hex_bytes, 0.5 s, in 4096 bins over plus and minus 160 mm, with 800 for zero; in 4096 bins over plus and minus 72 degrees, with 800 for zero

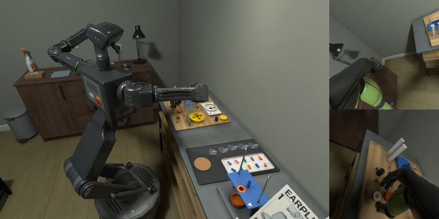R 49 766 1181, 1 100 3, 16 -3 99, 38, tips 15 20 124, 23 73 125, 6 73 125, -10 41 66, -22 39 60. L -428 431 1477, 0 100 0, -73 0 -68, 96, tips 15 12 123, 21 -106 124, 4 -106 125, -13 -107 122, -28 -104 102. Base. Camera 815, -1 55 84, 100 3 0

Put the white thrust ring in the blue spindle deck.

7FD7F29428008008009B9800800800800800800800800800800800800800800800800800800800800800000800800800800800800800800800800800800800800800800800800
